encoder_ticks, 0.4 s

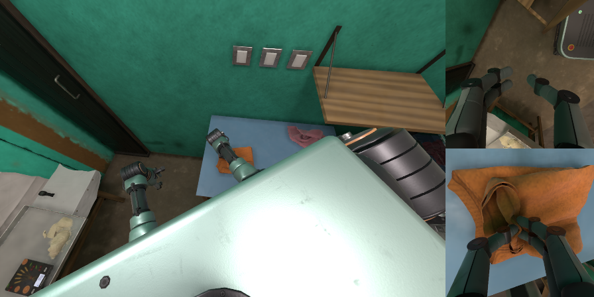R joints 11 -7 65 -24 -86 124, 422 -241 40, -16 -28 -95, -45 -83 32, 0, tips 0 -10 145, 12 3 145, -12 2 146. L joints 6 -8 79 -2 -76 0, 476 163 70, 14 -9 -99, -99 1 -14, 21, tips 0 20 145, 12 -19 147, -12 -19 147. Torso joints 926. Base. Head -28 62. Camera 110 -30 868, 41 -22 -88, -47 -88 0
2169,1963,2788,1781,1067,3459,0,0,-10,145,12,3,145,-12,2,146,2112,1962,2943,2020,1182,2046,21,0,20,145,12,-19,147,-12,-19,147,926,0,0,2048,1731,2754

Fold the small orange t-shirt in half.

2162,1966,2797,1805,1086,3452,0,0,12,133,12,-12,138,-12,-15,137,2112,1962,2943,2020,1182,2046,21,0,20,146,12,-19,147,-12,-18,147,926,0,0,2048,1733,2754
